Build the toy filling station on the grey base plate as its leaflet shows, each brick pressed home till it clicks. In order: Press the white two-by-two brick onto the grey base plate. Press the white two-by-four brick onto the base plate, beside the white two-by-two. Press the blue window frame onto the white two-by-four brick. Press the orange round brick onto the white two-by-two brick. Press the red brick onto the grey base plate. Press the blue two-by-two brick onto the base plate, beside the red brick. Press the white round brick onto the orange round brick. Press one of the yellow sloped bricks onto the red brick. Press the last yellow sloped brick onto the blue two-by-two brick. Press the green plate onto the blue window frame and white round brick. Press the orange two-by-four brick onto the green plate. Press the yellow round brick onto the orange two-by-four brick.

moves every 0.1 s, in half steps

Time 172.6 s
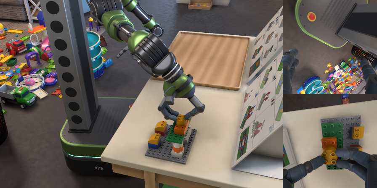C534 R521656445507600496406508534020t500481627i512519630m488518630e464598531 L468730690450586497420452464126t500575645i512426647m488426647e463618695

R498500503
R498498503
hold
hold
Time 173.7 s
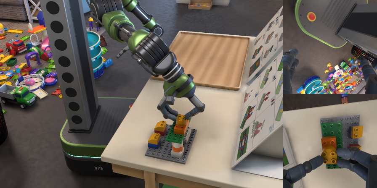C534 R520655445505600497406506534025t500479628i512522631m488521631e463598531 L468730689449586497420452463126t500575645i512426647m488426647e462618695

R496462505t500490502i500509500m500510500
R493448510
R488434521
R479426532t500498500
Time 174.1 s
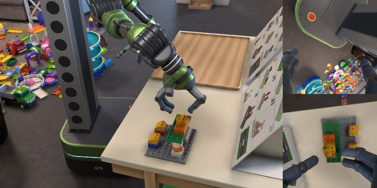C534 R520648446506600497406506534043t500470629i512530631m488530631e463599532 L468730689449586497420452463126t500575645i512426647m488426647e462618695

R468420554
R458420571t500499500
R449424587m500500499
R445432593
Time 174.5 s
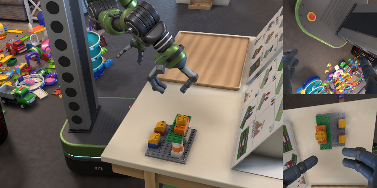C534 R514635456506600496406507534045t500469629i512530631m488531631e459604539 L468730689449586497420452463126t500575645i512426647m488426647e462618695

R448446586
R460462569
R474478543
R486488522
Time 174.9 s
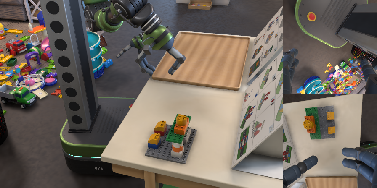C534 R507628468506600496406507534045t500469629i512530631m488531630e455609547 L468730689450586497420452463126t500575645i512426647m488426647e462618695

hold
hold
hold
hold
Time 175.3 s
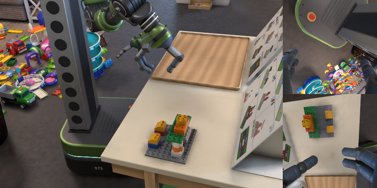C534 R506627469506600497406506534045t500469629i512530631m488531630e455610548 L468730689449586497420452463126t500575645i512426647m488426647e462618695

hold
hold
hold
hold
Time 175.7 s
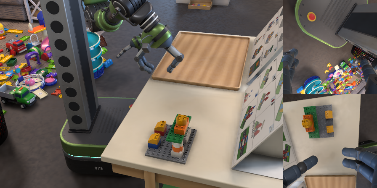C534 R506627469505600497406506534045t500469629i512530631m488531630e455610548 L468730689450586497420452463126t500575645i512426647m488426647e462618695

done
